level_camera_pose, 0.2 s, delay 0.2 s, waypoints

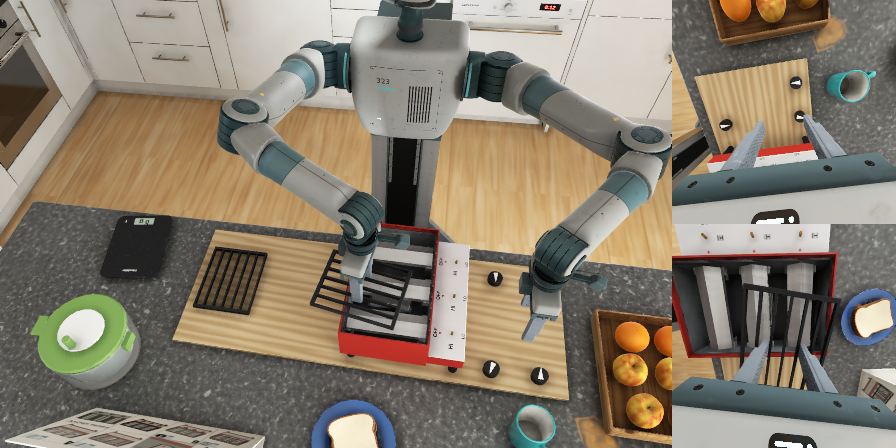R 3 1056 635, -1 100 1, -34 1 -94, 55. L 360 1072 548, 1 100 0, -18 0 -98, 72. Base. Camera 2193, -4 79 61, 100 5 0
R501764409499600501466501406055 L590768387501600500482500402072 B500500500

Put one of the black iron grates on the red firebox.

R516770403500600501481501402040 L590768387500600499481499402072 B501500500
